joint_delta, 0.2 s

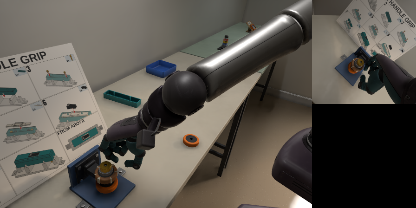R joints -59 36 16 78 -48 46 68, 338 560 872, 0 0 -100, 87 49 0, 6, tips 18 31 107, 18 62 108, 6 43 74, -10 40 66, -21 39 59. Torso joints 516. Base. Camera 20 760 1263, 63 -58 -52, -64 -76 7

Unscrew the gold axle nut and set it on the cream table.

R499498500503500500501497t500501500i501495500m500500500r500500500l500500499 B500500500
